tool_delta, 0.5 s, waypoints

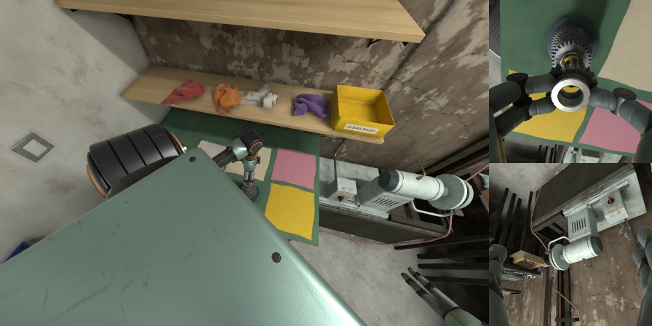R 490 529 -73, 42 82 38, -66 -1 75, 126, tips 0 -75 146, 12 74 147, -12 74 147. L 21 673 370, 0 100 -1, 7 1 100, 28, tips 0 24 129, 12 -21 130, -12 -20 131. Base. Head 49 57. Camera 1691, 0 84 54, 100 0 0

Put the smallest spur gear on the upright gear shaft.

R500500500t500500500i500500500m500500500 L500501525500500500485t500494498i500506498m500506498 B500500500 E499500
